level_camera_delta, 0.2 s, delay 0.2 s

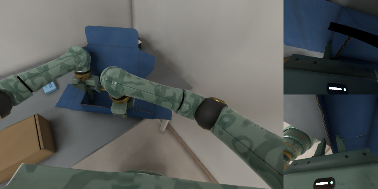R -71 485 245, 2 100 4, 12 -4 99, 33. L -257 527 337, -4 95 -32, 99 0 -12, 3. Base. Camera 545, 0 83 56, 100 0 0

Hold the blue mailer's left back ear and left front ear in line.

R500482500499500500501 L500509498499500500497 B500500500
